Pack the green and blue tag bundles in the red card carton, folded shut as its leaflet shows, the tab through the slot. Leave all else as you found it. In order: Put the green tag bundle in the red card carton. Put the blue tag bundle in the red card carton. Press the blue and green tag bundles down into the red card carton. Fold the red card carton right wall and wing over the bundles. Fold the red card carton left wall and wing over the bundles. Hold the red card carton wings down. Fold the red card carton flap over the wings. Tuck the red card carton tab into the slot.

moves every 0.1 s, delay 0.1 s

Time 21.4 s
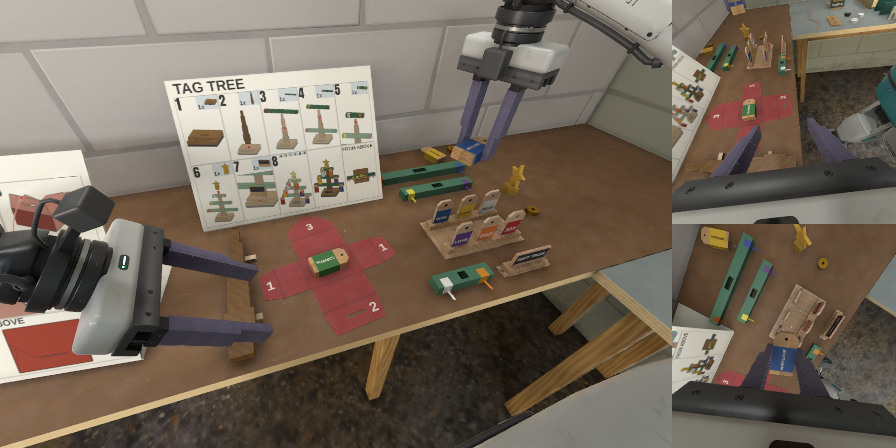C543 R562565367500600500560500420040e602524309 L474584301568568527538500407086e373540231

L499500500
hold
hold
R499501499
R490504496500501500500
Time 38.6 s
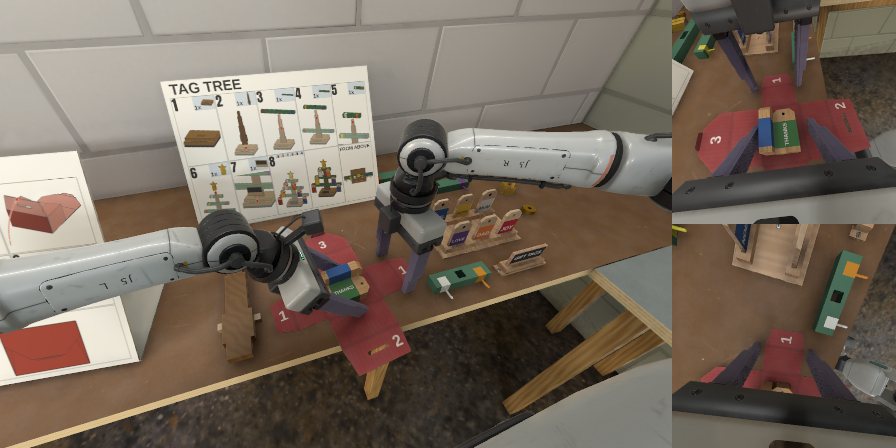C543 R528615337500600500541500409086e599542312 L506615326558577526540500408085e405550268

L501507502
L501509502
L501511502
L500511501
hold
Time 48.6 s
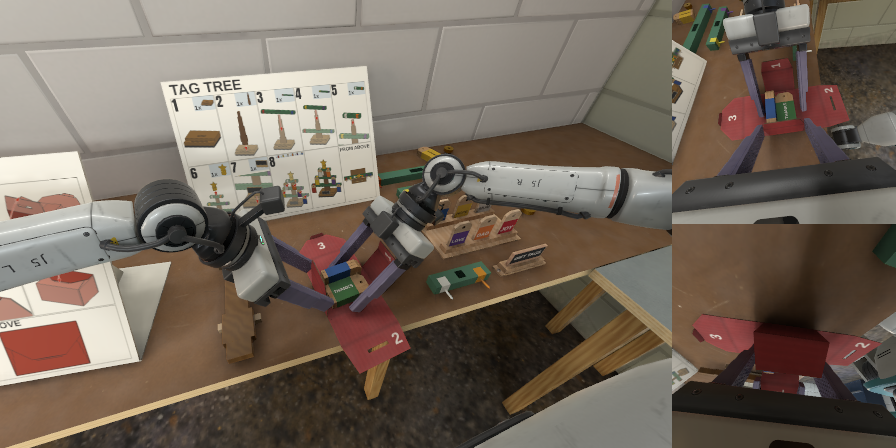C543 R503615327441576474541500409085e606550307 L492605322557578525541500409075e394543261

R505477502504497492500
R508462505509485492500
R511458506512473493540
R507462505513467493540
R502469504513466492540
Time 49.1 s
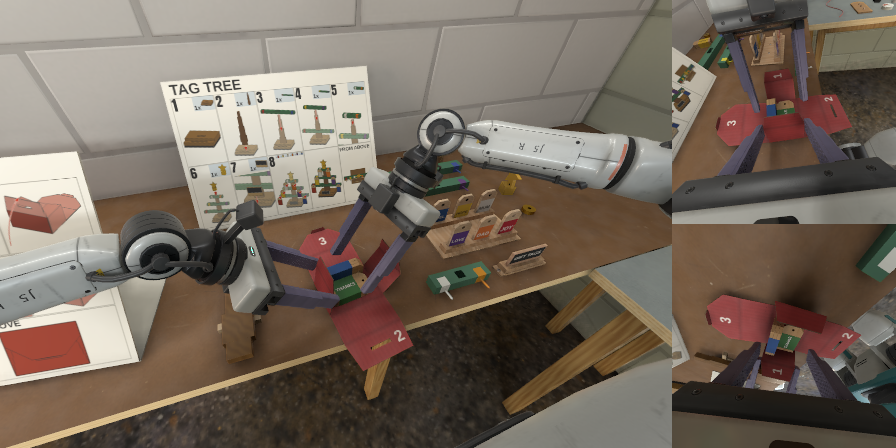C543 R506601329455585473559505420086e602544310 L494604323566569530542500409074e391549257

R499478504513466492540
R498486505514466492536
R498493505514466493500e470485513 Le500501500
R498496505513467493500 Le500496501
R498498506513467493500
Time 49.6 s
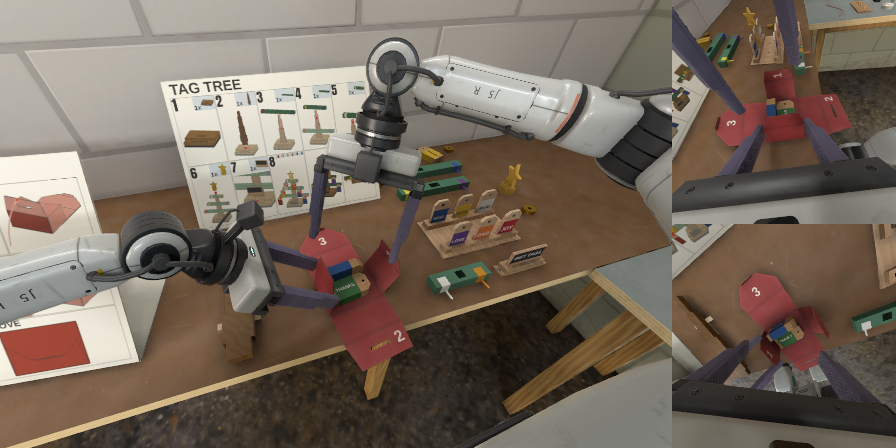C543 R506590331486596477596508474128e585536320 L494604323566569530541500409074e391549257

R497500505514467493500
R497503504514467493500
R499506504513469493500
R501513503508481496500
R505518503
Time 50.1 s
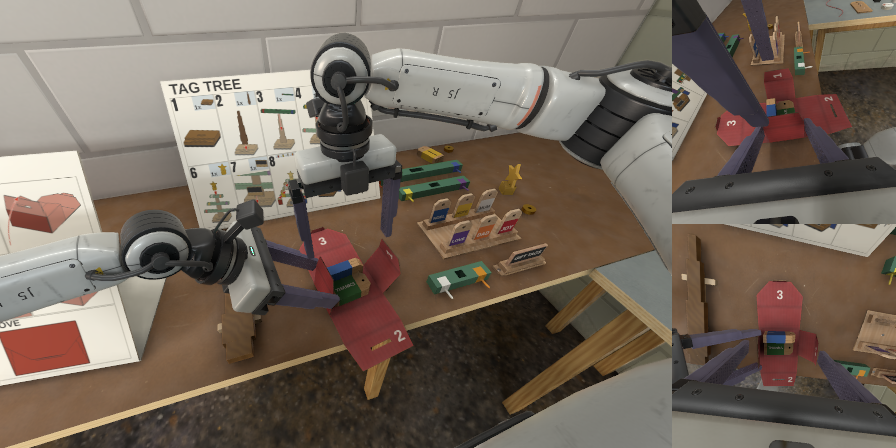C543 R505590334507600501593493536128e574532323 L494604323566569530541500409074e391548257

R510517505500499500500 L500500500
R513512506
R511511504499500502500
R509514503498501503500
R504514502498501504500
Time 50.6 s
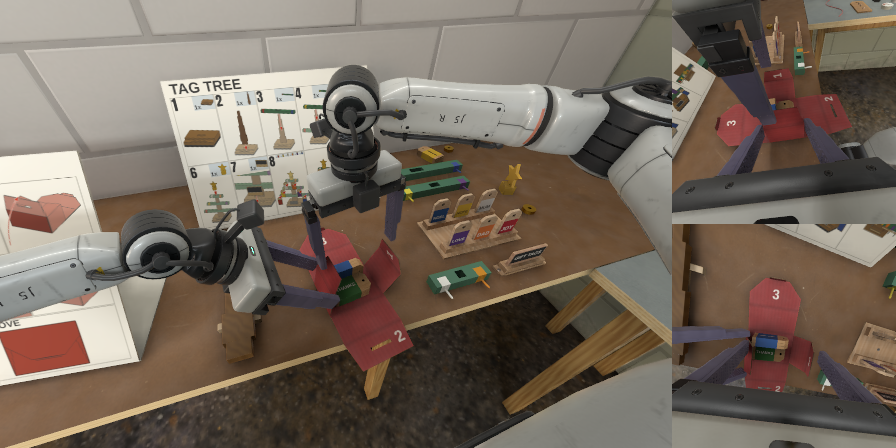C543 R509598336507600503591493541128e579535322 L494604323566569530541500409074e391548257

R500512500498500505500 L499500500500500500515
R498507499
R499503499499500501500
hold
L501500500
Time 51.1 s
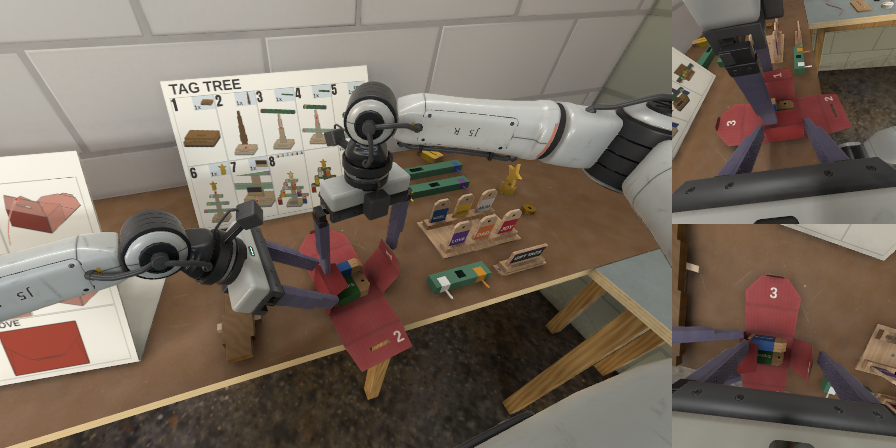C543 R510603336500600500591500541128e583538320 L494604323565570530541500409085e391548257

hold
L500500500
hold
hold
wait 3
R499500499
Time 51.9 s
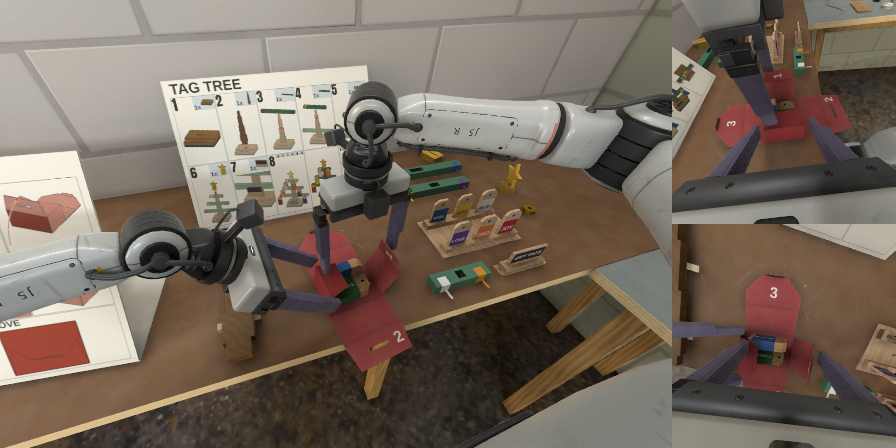C543 R510603336500600500591500541128e583538320 L494604323566569530541500409090e391548257

hold
hold
hold
R501501500500500500492 L490489495500500500460
R500501500500500500484 L481480489500500500460
